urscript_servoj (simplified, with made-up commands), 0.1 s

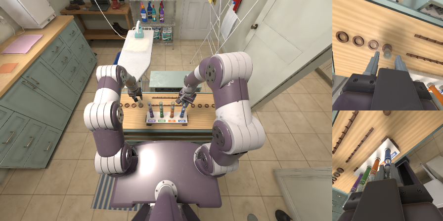R joints -10 15 34 98 1 34 42, 416 -126 225, -1 0 -100, -54 -84 0, 17. L joints 5 44 30 72 0 27 0, 544 229 122, 13 1 -99, 8 -100 0, 46. Torso joints 849. Base. Head 0 60. Camera 10 1 858, 50 0 -87, 0 -100 0
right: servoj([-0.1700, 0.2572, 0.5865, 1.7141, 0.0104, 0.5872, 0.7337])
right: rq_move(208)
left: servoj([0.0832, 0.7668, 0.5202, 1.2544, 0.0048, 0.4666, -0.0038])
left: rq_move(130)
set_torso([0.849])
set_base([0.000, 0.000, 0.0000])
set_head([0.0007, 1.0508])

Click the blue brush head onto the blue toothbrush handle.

right: servoj([-0.1697, 0.2636, 0.5902, 1.7113, 0.0100, 0.5802, 0.7330])
right: rq_move(228)
set_base([0.000, 0.000, 0.0001])
